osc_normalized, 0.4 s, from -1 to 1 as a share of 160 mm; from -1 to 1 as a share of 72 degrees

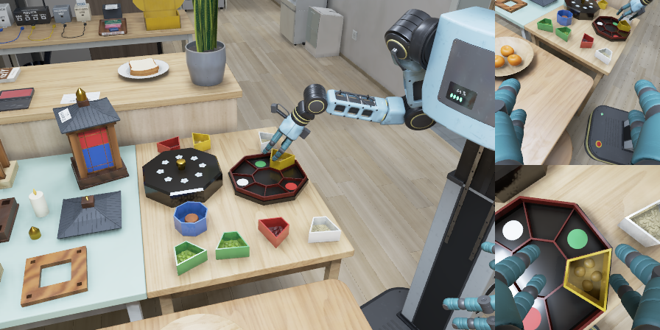R 258 -509 890, 30 -42 -86, -81 -58 0, 75, tips 19 -46 131, 19 46 131, -19 44 132, -19 -44 132. L 422 236 1096, 11 -83 -54, -96 -22 15, 112, tips 19 66 131, 19 -66 131, -19 -66 131, -19 66 131. Base. Camera 944 403 1611, -44 -69 -57, -84 54 0

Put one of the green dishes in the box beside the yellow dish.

[0.269, 0.223, 0.006, 0.034, 0.052, 0.427, -0.34, 0.000, 0.000, 0.000, 0.000, -0.014, 0.000, 0.000, 0.000, 0.000, 0.000, 0.000, 0.000, 0.000, 0.000, 0.000, 0.000, 0.000, 0.000, -1.00, 0.000, 0.000, 0.000, 0.000, 0.000, 0.000, 0.000, 0.000, 0.000, 0.000, 0.000, 0.000, 0.000, 0.000, 0.000]
